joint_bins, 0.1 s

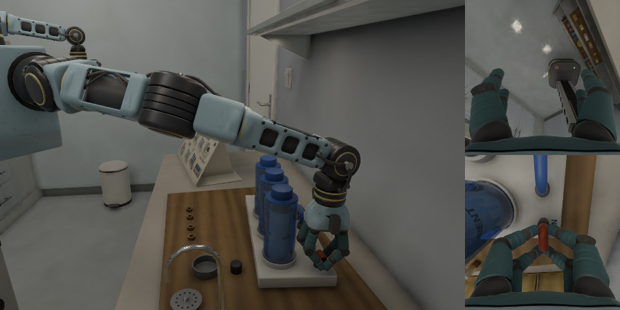R joints 8 87 -34 49 106 -70 14, 285 -713 70, -2 2 -100, 55 -83 -3, 8, tips 18 -11 129, 19 13 129, -19 5 130, -19 -4 129. L joints -23 130 27 103 -55 80 -63, 446 323 325, 0 0 -100, 0 -100 0, 112, tips 19 66 131, 19 -66 131, -19 -66 131, -19 66 131. Torso joints 751. Base. Camera -249 -842 470, 79 52 -32, 55 -84 0

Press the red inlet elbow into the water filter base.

128 128 128 128 128 128 128 0 128 128 128 128 128 128 128 128 128 128 128 128 128 128 128 128 128 128 128 255 128 128 128 128 128 128 128 128 128 128 128 128 128 128 128 128
